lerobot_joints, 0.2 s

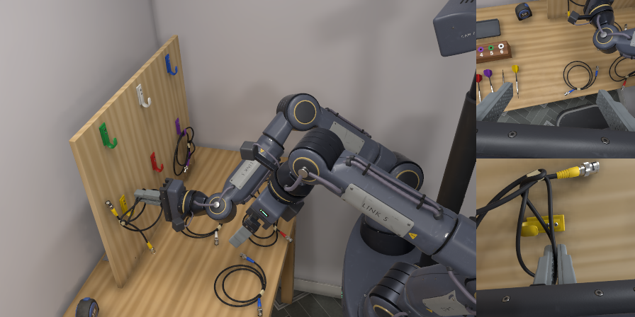R joints -20 59 14 80 -146 61 37, 716 34 233, 100 -5 -1, 1 0 100, 4. L joints -33 -17 -9 94 -22 78 0, 368 237 404, 50 -16 -85, -31 -95 0, 110. Torso joints 432. Camera 224 837 1013, 21 -77 -60, -97 -23 -5
{"right_j1.pos": -20.4, "right_j2.pos": 58.9, "right_j3.pos": 14.3, "right_j4.pos": 80.1, "right_j5.pos": -145.5, "right_j6.pos": 61.2, "right_j7.pos": 37.3, "right_grip.pos": 4, "left_j1.pos": -33.1, "left_j2.pos": -17.4, "left_j3.pos": -9.0, "left_j4.pos": 94.2, "left_j5.pos": -22.5, "left_j6.pos": 78.3, "left_j7.pos": 0.2, "left_grip.pos": 100, "t1.pos": 431.6}

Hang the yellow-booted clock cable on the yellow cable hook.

{"right_j1.pos": -19.9, "right_j2.pos": 60.6, "right_j3.pos": 13.9, "right_j4.pos": 76.8, "right_j5.pos": -145.9, "right_j6.pos": 59.1, "right_j7.pos": 36.8, "right_grip.pos": 0, "left_j1.pos": -33.1, "left_j2.pos": -17.4, "left_j3.pos": -9.0, "left_j4.pos": 94.2, "left_j5.pos": -22.4, "left_j6.pos": 78.3, "left_j7.pos": 0.2, "left_grip.pos": 100, "t1.pos": 431.6}
